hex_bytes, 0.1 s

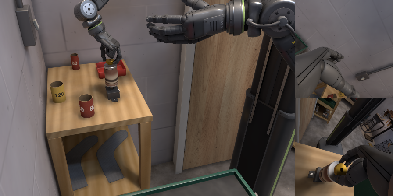R -142 451 976, -13 99 3, 97 14 -19, 28, tips 13 18 105, 21 60 106, 5 59 105, -8 36 47, -18 35 43. L 44 149 560, -67 -2 74, 72 -28 64, 81, tips 13 10 103, 18 -89 104, 3 -89 105, -11 -90 102, -24 -88 86. Base. Camera 1474, 0 54 84, 100 0 0

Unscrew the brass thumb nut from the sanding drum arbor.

8008008007FF847A029F18007EB8037FE81780280080E7FE800800800800800800800800800800800800000800800800800800800800800800800800800800800800800800800
